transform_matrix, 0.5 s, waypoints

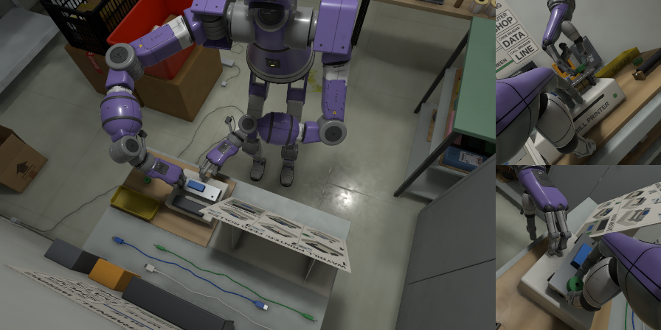R 527 -241 109, 1 0 -100, 7 100 0, 12, tips 16 29 124, 15 65 126, 7 45 62, -10 42 56. L 446 -152 52, 45 -26 -85, -73 44 -52, 60, tips 15 -9 124, 24 -85 126, 7 -85 125, -10 -40 66. Base. Camera 887 151 1086, -43 -15 -89, -22 97 -6
right matrix: -0.997 0.072 0.010 0.527 0.072 0.997 -0.003 -0.241 -0.010 -0.002 -1.000 0.109; gripper: 0.012; thumb: 0.016 0.029 0.124; index: 0.015 0.065 0.126; middle: 0.007 0.045 0.062; ring: -0.010 0.042 0.056
left matrix: -0.510 -0.734 0.448 0.446 -0.860 0.436 -0.264 -0.152 -0.001 -0.521 -0.854 0.052; gripper: 0.060; thumb: 0.015 -0.009 0.124; index: 0.024 -0.085 0.126; middle: 0.007 -0.085 0.125; ring: -0.010 -0.040 0.066
base: 0.000 0.000 0.000

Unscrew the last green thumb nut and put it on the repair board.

right matrix: -0.639 -0.769 0.006 0.528 -0.769 0.639 0.004 -0.240 -0.007 -0.002 -1.000 0.109; gripper: 0.000; thumb: 0.016 0.037 0.122; index: 0.016 0.053 0.122; middle: 0.006 0.045 0.063
left matrix: -0.509 -0.746 0.430 0.446 -0.861 0.440 -0.255 -0.151 0.000 -0.500 -0.866 0.045; gripper: 0.046; middle: 0.006 -0.076 0.124; ring: -0.010 -0.041 0.066
